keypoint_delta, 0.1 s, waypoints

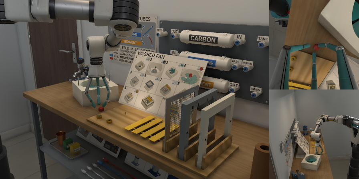R -179 476 1179, 0 100 0, 80 0 61, 35, tips 0 -24 200, 21 12 200, -20 12 199. Base. Camera 513, 0 32 95, 100 1 0

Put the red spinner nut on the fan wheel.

R513495511485501517512501484t500499500i501501500m499501500 B500501500
